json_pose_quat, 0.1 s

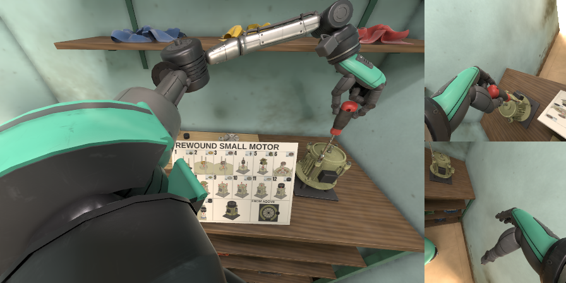R 257 -376 481, 1 0 -100, 99 14 1, 96, tips 15 -12 123, 21 106 124, 4 106 125, -13 107 122, -28 104 102. L 542 180 391, 14 -2 -99, -33 94 -6, 14, tips 15 -26 124, 16 -66 125, 7 -45 63, -10 -43 56, -22 -42 51. Base. Head 57 39. Camera 48 72 586, 42 65 -63, 84 -55 0
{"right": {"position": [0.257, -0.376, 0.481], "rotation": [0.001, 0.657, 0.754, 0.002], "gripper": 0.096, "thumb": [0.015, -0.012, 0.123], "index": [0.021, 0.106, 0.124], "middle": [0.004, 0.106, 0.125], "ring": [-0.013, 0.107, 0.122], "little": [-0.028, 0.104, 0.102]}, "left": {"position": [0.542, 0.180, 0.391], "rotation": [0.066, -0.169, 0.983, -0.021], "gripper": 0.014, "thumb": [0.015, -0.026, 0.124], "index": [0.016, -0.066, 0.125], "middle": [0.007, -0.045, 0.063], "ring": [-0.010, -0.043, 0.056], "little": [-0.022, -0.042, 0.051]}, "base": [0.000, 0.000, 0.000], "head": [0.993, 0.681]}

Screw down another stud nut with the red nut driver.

{"right": {"position": [0.259, -0.376, 0.481]}, "left": {"position": [0.544, 0.180, 0.385], "rotation": [0.060, 0.077, 0.995, 0.008], "gripper": 0.000, "thumb": [0.019, -0.063, 0.108], "index": [0.022, -0.030, 0.107]}, "head": [0.992, 0.681]}
